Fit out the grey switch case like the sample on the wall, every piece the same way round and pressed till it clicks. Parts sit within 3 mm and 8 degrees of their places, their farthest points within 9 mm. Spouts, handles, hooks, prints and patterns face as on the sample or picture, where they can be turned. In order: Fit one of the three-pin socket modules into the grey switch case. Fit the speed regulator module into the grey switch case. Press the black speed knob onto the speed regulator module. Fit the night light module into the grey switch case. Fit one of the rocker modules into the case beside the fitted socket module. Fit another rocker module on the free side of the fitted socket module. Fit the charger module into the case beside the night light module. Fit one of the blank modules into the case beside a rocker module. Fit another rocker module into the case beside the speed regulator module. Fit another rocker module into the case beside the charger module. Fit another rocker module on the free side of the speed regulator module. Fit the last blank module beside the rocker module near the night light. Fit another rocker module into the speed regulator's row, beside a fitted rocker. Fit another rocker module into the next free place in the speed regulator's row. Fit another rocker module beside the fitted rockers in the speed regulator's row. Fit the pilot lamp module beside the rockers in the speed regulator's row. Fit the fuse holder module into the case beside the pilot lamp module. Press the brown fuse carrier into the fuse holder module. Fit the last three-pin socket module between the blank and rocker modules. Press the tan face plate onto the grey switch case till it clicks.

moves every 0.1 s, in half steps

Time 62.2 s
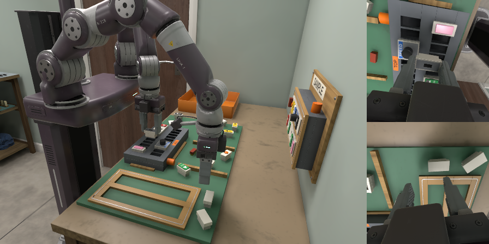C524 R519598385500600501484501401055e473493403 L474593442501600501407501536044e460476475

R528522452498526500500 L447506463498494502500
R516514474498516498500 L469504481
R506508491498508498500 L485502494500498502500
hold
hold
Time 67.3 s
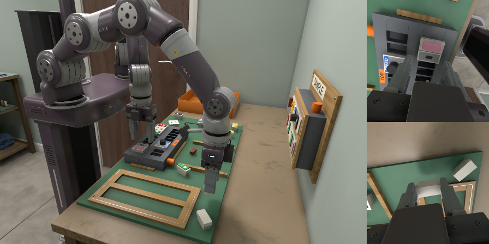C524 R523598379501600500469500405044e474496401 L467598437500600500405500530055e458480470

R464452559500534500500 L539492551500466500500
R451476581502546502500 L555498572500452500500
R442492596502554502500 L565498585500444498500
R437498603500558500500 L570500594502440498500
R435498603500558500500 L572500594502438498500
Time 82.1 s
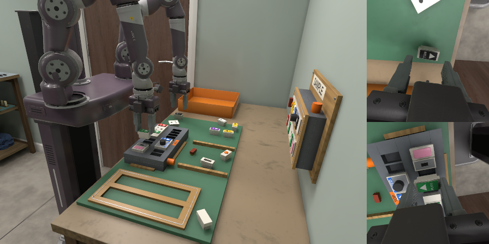C524 R470594443500600500406500533044e448471438 L499602529500600500410500544055e484477526

R498500498
hold
hold
R498504498 L498502500
R499512496500498500500 L496506499
R499518496 L496512497
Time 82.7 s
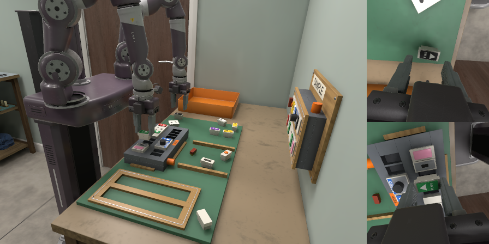C524 R470595443500600500405500533044e449472438 L500603529500600500410500544055e484477526

R498522498 L498518498
R498524500 L498524500
R498524500e514510504 L498526500e512526504
R498522500e525518506 L498524500e508526501
R496522499e523518506 L498520500500500500500
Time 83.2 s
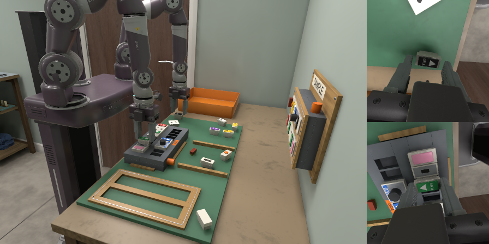C524 R470602443500600500405500532044e455477439 L499609529500600500410500544055e488483527

R496524497 L498514500
R498528498 L498508498500500500460
R498524498 L498502498500500500460
R496528497 L498500498500500500460
L498500498500500500490
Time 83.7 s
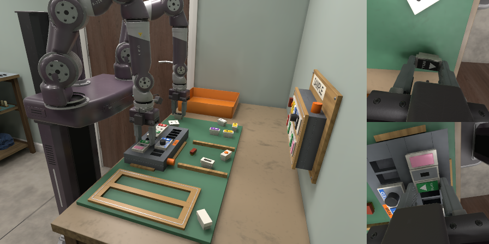C524 R470605443500600500405501532044e458480440 L499611529500600500410500544044e489485527

L498500498500500500490
R496510497e516518503 L498500498500500500490e488502498
R496500497
R496498497
hold
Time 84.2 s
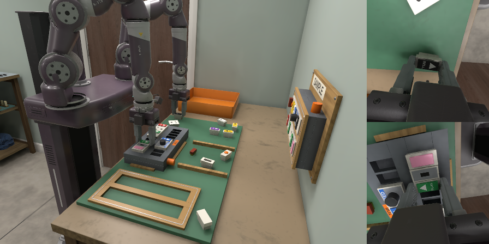C524 R470605443501600500405501532044e458479440 L499611529500600500410500544044e488485527

hold
R496498497500500500511
hold
hold
hold
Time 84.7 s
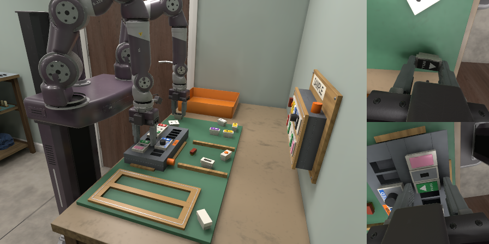C524 R470605443501600500405501532055e458479440 L499611529500600500410500544044e488485527

R500498500 L498498498
R500488500 L500488498
R500474500 L500472498
R498464498500502500500 L498440498500498500500
R499464492 L495416493500492500500
